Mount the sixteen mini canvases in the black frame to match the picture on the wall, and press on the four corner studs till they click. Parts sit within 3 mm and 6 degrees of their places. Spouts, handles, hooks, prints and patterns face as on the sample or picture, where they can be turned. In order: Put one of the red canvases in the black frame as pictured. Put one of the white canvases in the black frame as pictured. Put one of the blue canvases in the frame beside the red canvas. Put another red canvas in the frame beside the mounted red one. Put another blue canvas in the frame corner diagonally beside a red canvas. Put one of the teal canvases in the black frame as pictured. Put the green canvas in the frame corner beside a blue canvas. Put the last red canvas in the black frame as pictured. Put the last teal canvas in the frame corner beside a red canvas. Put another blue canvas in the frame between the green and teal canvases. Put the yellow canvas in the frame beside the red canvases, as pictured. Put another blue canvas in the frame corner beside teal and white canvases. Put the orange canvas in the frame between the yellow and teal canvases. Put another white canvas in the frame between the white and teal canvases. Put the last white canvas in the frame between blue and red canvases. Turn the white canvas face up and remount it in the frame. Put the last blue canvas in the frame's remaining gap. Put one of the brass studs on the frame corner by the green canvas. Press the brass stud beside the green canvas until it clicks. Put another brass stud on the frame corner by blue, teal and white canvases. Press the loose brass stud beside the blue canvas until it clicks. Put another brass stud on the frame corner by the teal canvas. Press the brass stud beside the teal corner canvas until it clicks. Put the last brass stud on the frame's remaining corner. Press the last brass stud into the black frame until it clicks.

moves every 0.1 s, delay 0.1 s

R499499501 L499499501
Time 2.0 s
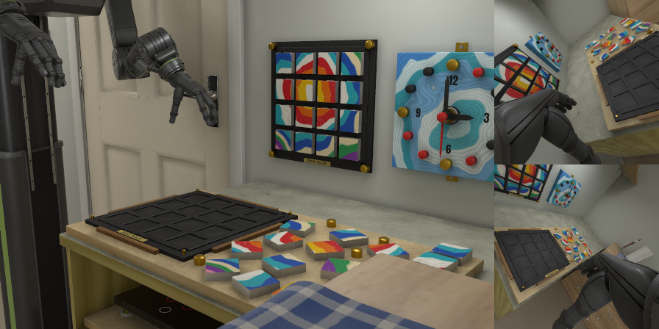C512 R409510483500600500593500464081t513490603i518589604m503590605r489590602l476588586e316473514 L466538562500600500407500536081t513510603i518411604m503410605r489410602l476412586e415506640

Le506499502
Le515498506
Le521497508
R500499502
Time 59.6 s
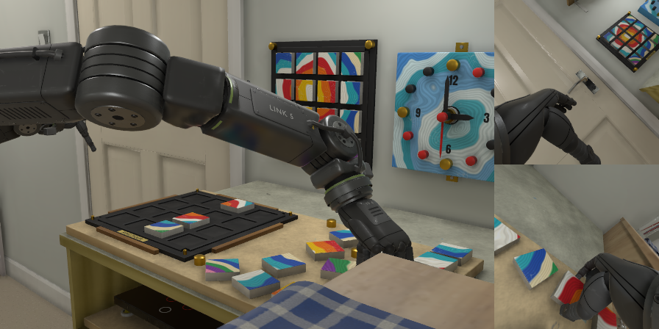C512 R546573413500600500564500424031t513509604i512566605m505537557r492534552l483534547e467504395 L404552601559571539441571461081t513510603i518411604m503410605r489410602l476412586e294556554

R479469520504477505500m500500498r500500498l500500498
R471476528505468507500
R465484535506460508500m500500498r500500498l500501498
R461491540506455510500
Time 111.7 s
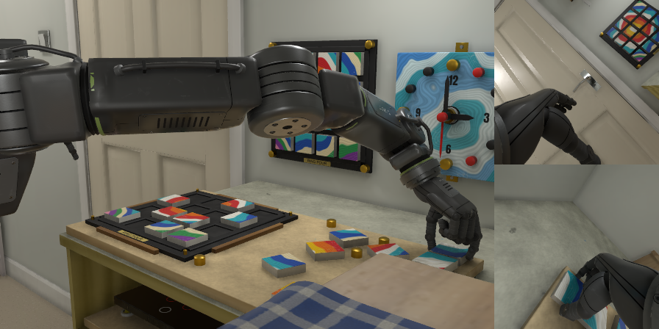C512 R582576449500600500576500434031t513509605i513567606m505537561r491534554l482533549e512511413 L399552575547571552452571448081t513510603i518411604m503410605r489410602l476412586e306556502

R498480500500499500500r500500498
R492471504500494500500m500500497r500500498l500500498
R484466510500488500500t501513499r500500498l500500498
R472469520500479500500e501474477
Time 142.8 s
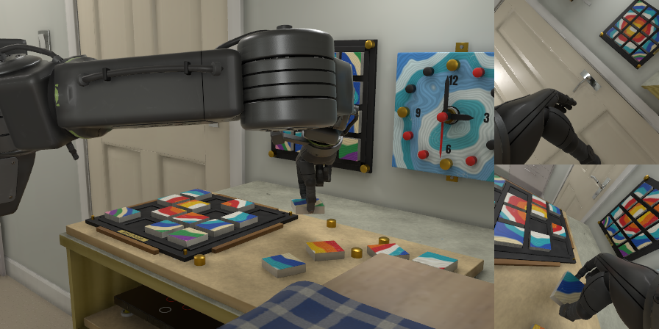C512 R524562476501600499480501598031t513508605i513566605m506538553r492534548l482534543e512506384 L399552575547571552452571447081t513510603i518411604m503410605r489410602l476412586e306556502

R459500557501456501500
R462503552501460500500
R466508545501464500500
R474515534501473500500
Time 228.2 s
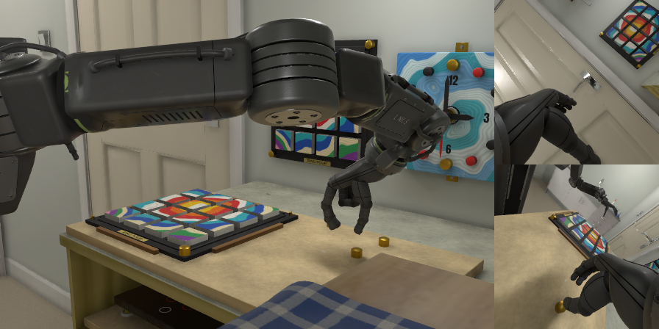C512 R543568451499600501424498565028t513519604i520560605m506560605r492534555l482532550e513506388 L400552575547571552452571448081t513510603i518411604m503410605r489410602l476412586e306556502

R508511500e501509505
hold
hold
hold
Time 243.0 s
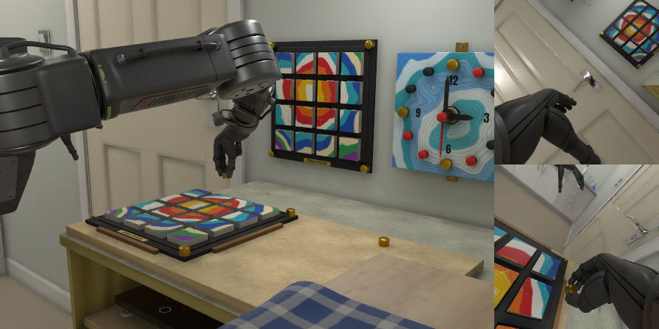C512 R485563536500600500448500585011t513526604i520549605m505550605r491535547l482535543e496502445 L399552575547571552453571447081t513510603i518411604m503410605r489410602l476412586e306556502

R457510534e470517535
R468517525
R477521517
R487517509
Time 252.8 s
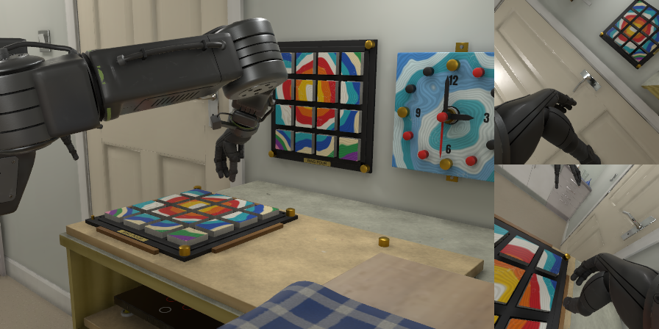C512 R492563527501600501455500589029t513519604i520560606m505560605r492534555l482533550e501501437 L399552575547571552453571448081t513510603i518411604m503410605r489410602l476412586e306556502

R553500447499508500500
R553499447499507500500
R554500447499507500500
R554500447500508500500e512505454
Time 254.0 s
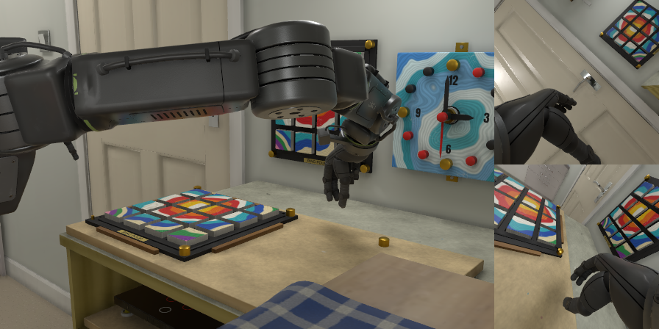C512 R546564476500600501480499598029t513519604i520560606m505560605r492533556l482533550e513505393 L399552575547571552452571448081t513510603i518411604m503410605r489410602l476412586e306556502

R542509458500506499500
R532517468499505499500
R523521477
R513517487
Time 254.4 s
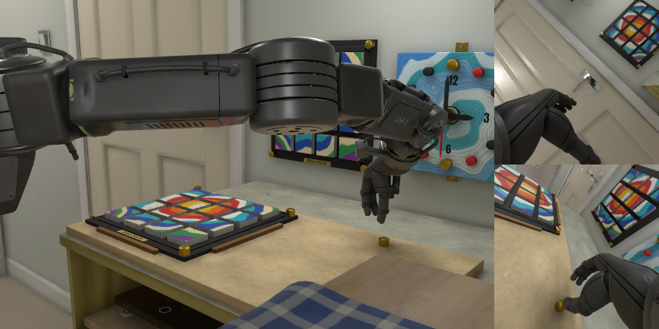C512 R558568465500600500486500599029t513519604i520560606m505560605r492533556l482533550e513509390 L400552575547571552452571448081t513510603i518411604m503410605r489410602l476412586e306556502

R506510493500501500500
R501504497
Re500498502
hold
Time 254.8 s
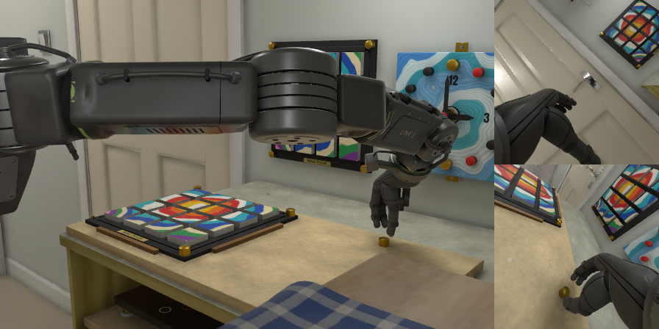C512 R559571463500600500487500599029t513519604i520560606m505560605r492533556l482533550e513511390 L400552575547571552452571448081t513510603i518411604m503410605r489410602l476412586e306556502

hold
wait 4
R499499500
R498499501
hold
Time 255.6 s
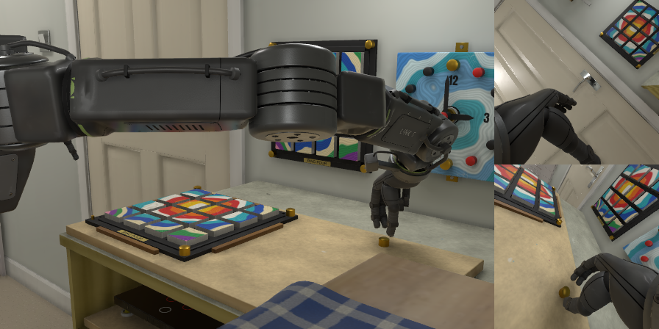C512 R559571464500600500487500599029t513519604i520560606m505560605r492533556l482533550e513510391 L399552575547571552452571448081t513510603i518411604m503410605r489410602l476412586e306556502

hold
hold
hold
R499506499
R499512498t500503500i500496500m500497500
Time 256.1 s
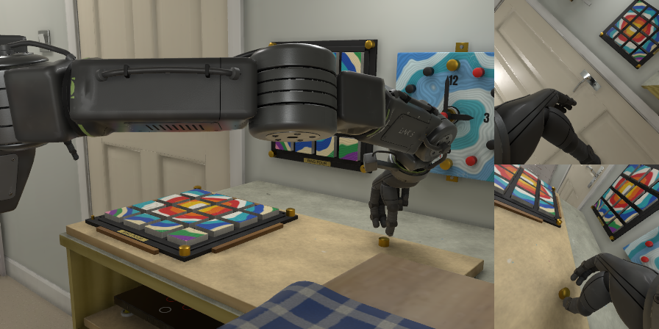C512 R559571464500600500487500599029t513519604i520560606m505560605r492533556l482533550e513510391 L399552575547571552452571448081t513510603i518411604m503410605r489410602l476412586e306556502

R499515498t500505500i500494500m500495500
R499513499i500494500
R499509499t500504500i500494500m500495500
R499505499t500504500i500494500m500495500
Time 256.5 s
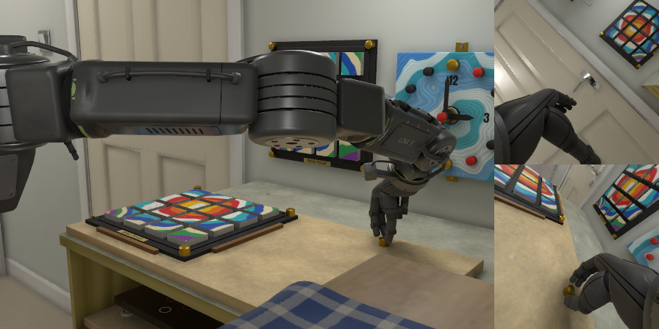C512 R559575464500600500487500599019t513523604i520554606m505555605r492533556l482533550e513512391 L400552575547571552452571448081t513510603i518411604m503410605r489410602l476412586e306556502

Rt500504500i500494500m500495500
Rt500504500i500498499m500495500
Rt500502499i500497498m500499499
Rt501507498i499495498m500498498r500500499l500500499
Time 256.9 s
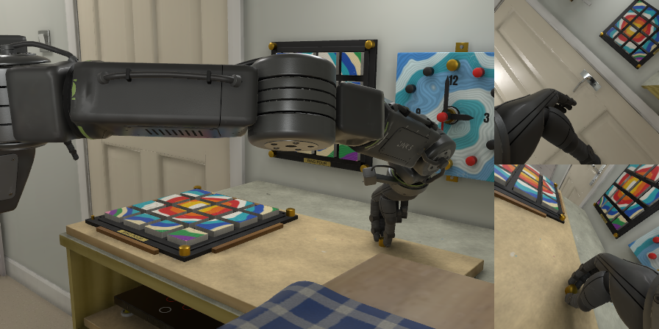C512 R559576464500600500487500599013t513525605i520550606m506551606r492533556l482533550e513512391 L399552575547571552452571448081t513510603i518411604m503410605r489410602l476412586e306556502

Rt501510497i499494499m499496498r500500497l500500498
Rt501508498i499495499m500497499l501500498
R499498500r500500497l501500498
R500490500m500496499l501500498
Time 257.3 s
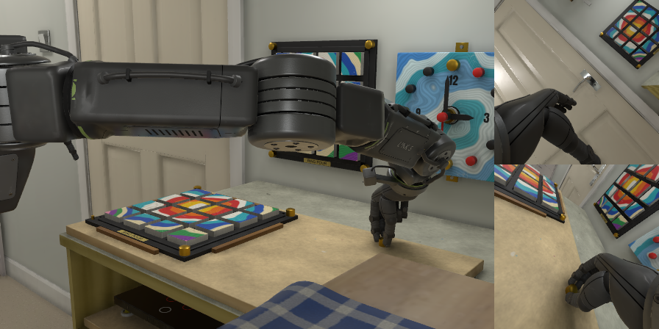C512 R559576464500600500487500599012t513526604i520550606m505551605r492533553l482533548e513512391 L399552575547571552452571448081t513510603i518411604m503410605r489410602l476412586e306556502

R498480500i499495498r500500498l500500498
R490470502500499500500t501509497r500500498l500500498
R479465504500496500500r500500498l500500498e498482488
R463469508500493500500m500496498r500500498e497482484
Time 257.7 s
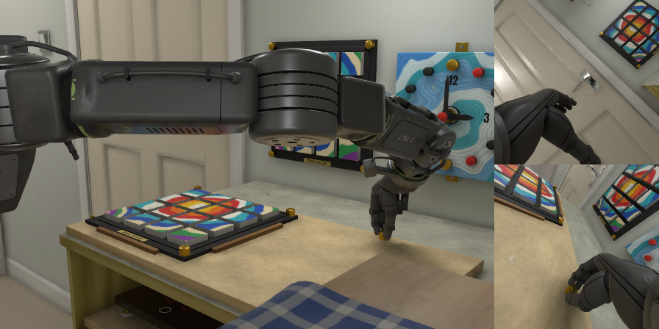C512 R558570464500600500486500599011t513526604i520549605m505551605r492533550l482533545e513509389 L400552575547571552452571448081t513510603i518411604m503410605r489410602l476412586e306556502

R450475511500490500500t501510497i498494498r500501498l500501498e496482483
R438484514500487500500t501511497m500495498
R430491516500485500500
R426496518500484500500r500501499l500501499
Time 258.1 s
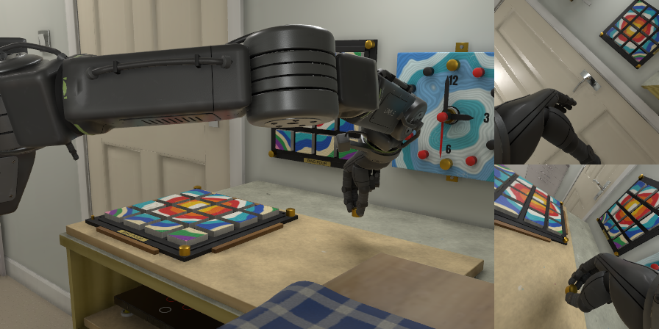C512 R542563468501600500476500597011t513526604i520550605m505551605r492534548l482534543e512504383 L399552575547571552452571448081t513510603i518411604m503410605r489410602l476412586e306556502

R424499518500484501500e499494499
R423499518500484501500e500493505
R422500517500484501500e501493511
R423499518500484501500r499501499e501491514
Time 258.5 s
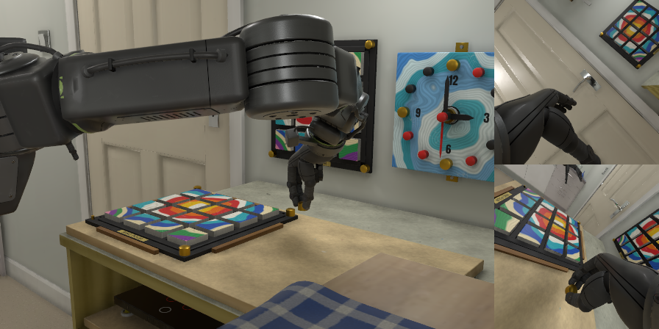C512 R519562474501600500460500591011t513526604i520550605m505551605r492535547l482535543e512502384 L399552575547571552452571447081t513510603i518411604m503410605r489410602l476412586e306556502

R423500518500484501500e502491521
R423500518500484501500e502491526
R423500518500484501500e501489533
R423500517501484501500e500489537
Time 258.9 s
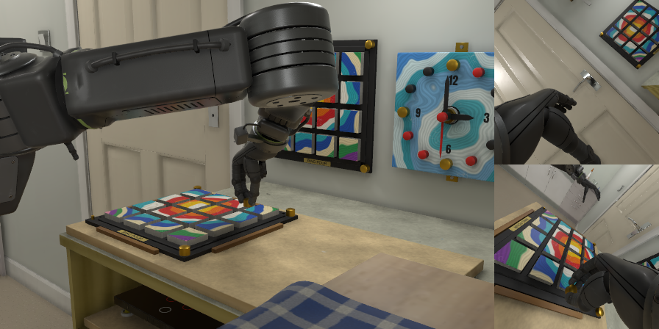C512 R495562479501600500445501583011t513526604i520550605m505551605r491536547l482535543e512499391 L399552575547571552452571447081t513510603i518411604m503410605r489410602l476412586e306556502

R423500517501484501500e498488543
R423499517501484501500
R423499518500484501500
R422499518500484501500
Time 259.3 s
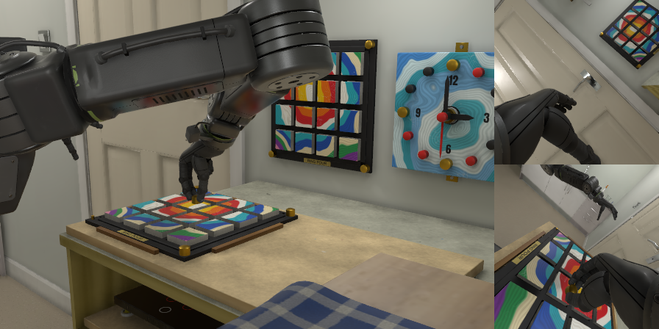C512 R471562485501600500431500572011t513526604i520550605m505551605r491536547l482535543e511494405 L399552575547571552452571447081t513510603i518411604m503410605r489410602l476412586e306556502

R422500518500484501500e484489561
R422500517500484501500e479489563
R424501517501485501500e474491563
R430505516501486501500e473496559
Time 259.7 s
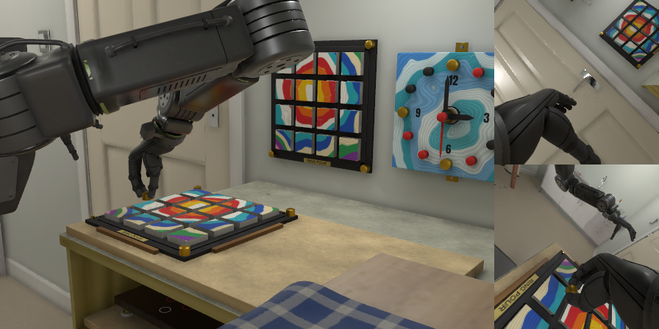C512 R447562491501600500420501559011t513526604i520550605m505551605r491536547l482535543e505491425 L399552575547571552453571447081t513510603i518411604m503410605r489410602l476412586e306556502

R438510514501487501500
R452517510501490501500
R465522507500493501500
R479518503
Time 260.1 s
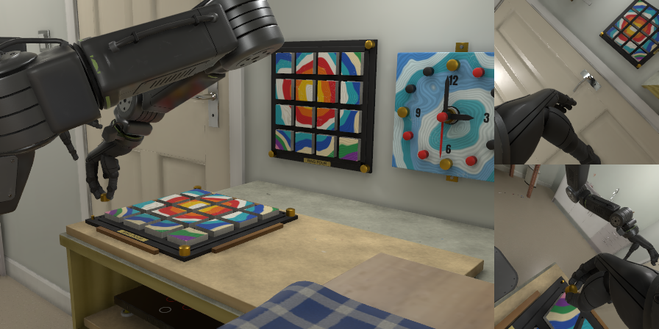C512 R429566495501600500412501548011t513526604i520550605m505551605r491536547l482535543e497492439 L399552576547571552453571447081t513510603i518411604m503410605r489410602l476412586e306556502

hold
R496504500501499500500
hold
hold
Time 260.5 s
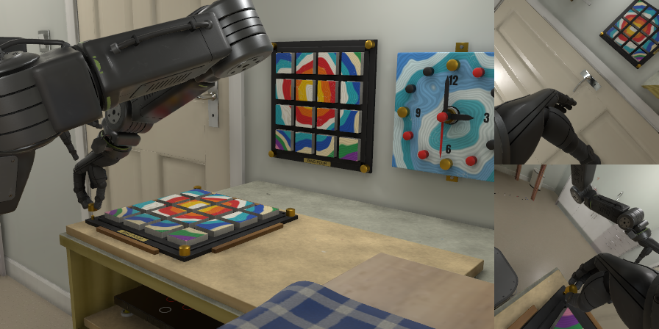C512 R425570496500600500411500546011t513526604i520550605m505551605r491536547l482535543e496493442 L399552575547571552453571447081t513510603i518411604m503410605r489410602l476412586e306556502

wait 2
R500499498
R500501498
R500505498
R500508499
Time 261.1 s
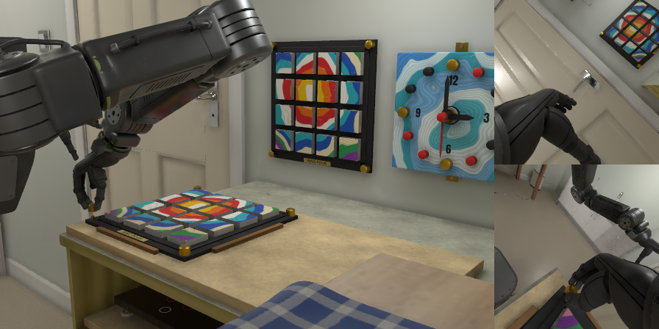C512 R425570496500600500411500546011t513526604i520550605m505551605r491536547l482535543e496494442 L399552575547571552453571447081t513510603i518411604m503410605r489410602l476412586e306556502

R500509499
R499507499
R499506498
R500504499t500505499i500497500m500497499
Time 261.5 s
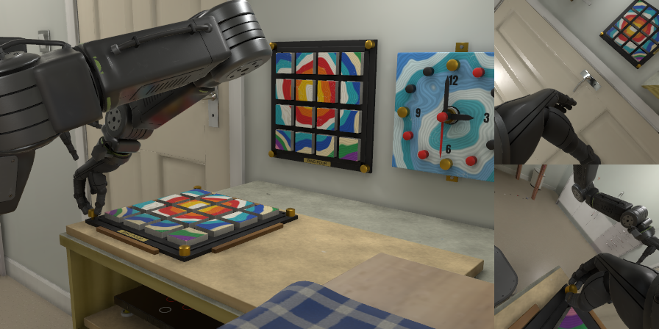C512 R425573496500600500411500546011t513526604i520550605m505551605r491536547l482535543e496495443 L399552575547571552453571447081t513510603i518411604m503410605r489410602l476412586e306556502

R500503499t500501500i500499500m500499500
Rt500499500i500501500m500501500
Rt500499500i499502500m500502500
Rt500498500i500503500m500503500
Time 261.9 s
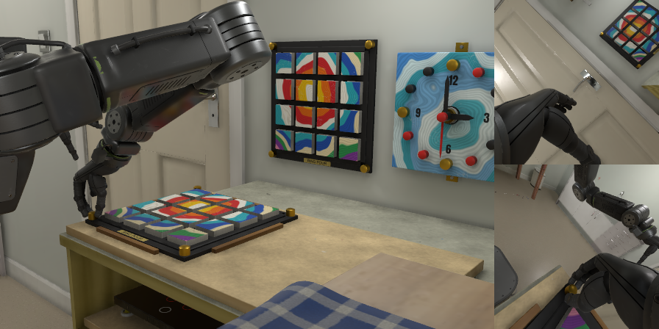C512 R425574496500600500411500546015t513524604i520551606m506552605r491536547l482535543e496495443 L399552575547571552453571447081t513510603i518411604m503410605r489410602l476412586e306556502

Rt500498500i500503500m500503500
Rt500497500m500503500
Ri500502500
hold
hold
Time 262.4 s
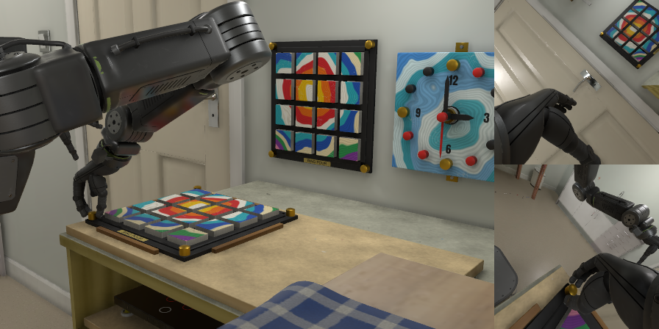C512 R425574496500600500411500546022t513521604i520555606m506556605r491536547l482535543e496495444 L399552575547571552453571447081t513510603i518411604m503410605r489410602l476412586e306556502

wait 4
R501500498
hold
hold
R500500498
hold
hold
R500492498e500495498
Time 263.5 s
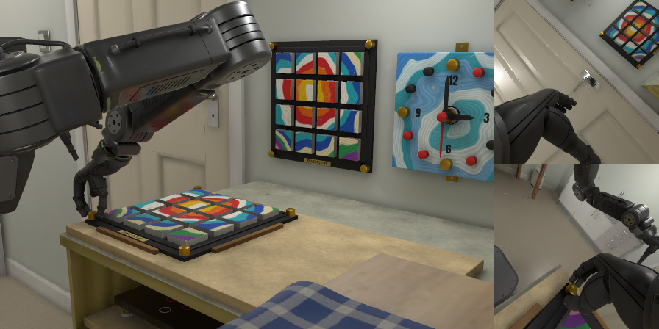C512 R425574496500600500411500546021t512522604i520555606m506556605r491536547l482535543e496495443 L399552575547571552453571447081t513510603i518411604m503410605r489410602l476412586e306556502

R499486499500500501500e501493496
R494485502502500505500t500501500i500502500m500501500r500499502l500499501
R488489505504500508500r500499505l500498505
R489496505504500508500r500499504l500499504
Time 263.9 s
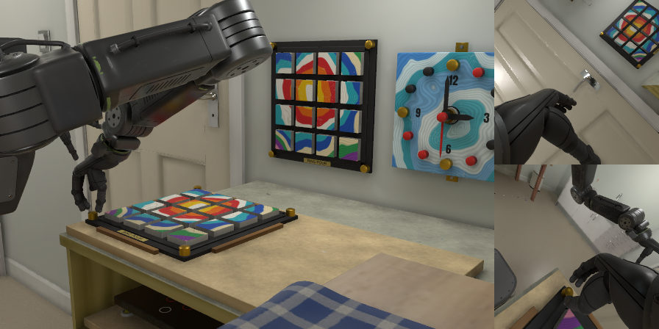C512 R423570496496600502411496546022t513522604i520556606m506557605r491535549l482534544e496495442 L399552575547571552453571447081t513510603i518411604m503410605r489410602l476412586e306556502

R493501503
R497505501i500500499r500500502l501500501
R499508499l500500501
R499511499l500500501
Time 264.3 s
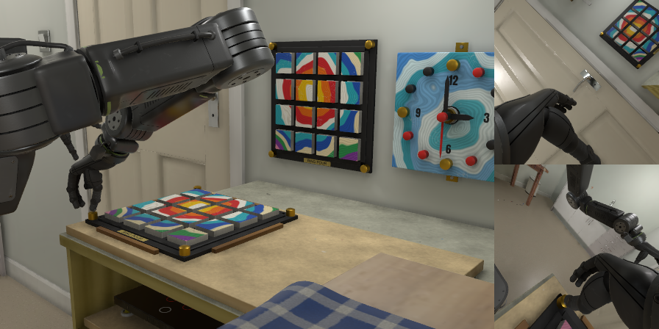C512 R421571498492600504412491546022t513522604i520556605m506557605r491534552l482533547e497498443 L399552575547571552453571447081t513510603i518411604m503410605r489410602l476412586e306556502

R499514499r500500502l500500501
R500514499l501500501
R500514499t500499501r500500502l501500501 L500500500
Rl500500501
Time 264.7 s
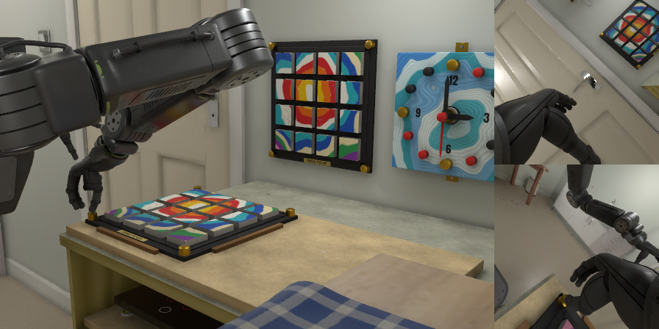C512 R422571497493600504412492546021t512523603i520557605m506557605r491534554l482533549e496498443 L399552575547571553452571448081t513510603i518411604m503410605r489410602l476412586e306556502

Rl500500501
R499513500
Rt500497502
R499512500
R500504499501500501500
R501496498
R507494495499500497500t501496502
